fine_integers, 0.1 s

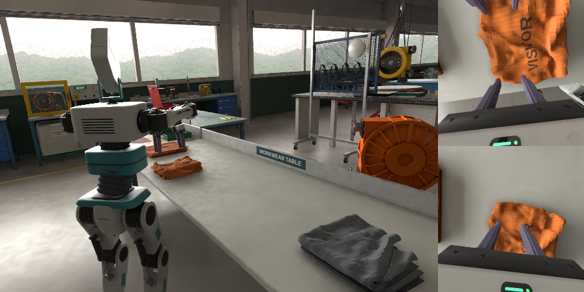R 611 -131 931, 8 -9 -99, -72 -69 0, 55. L 489 -5 932, 0 1 -100, -72 -70 0, 57. Base. Camera -1158 -834 1417, 94 23 -25, 23 -97 -5
61084,-13101,93132,28436,-12087,1662,5459,48928,-505,93188,-28878,12227,40,5726,0,0,0

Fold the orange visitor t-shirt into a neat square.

61923,-12032,91687,28492,-11962,1665,5459,49620,490,91740,-28902,12167,41,5426,-1,5,1
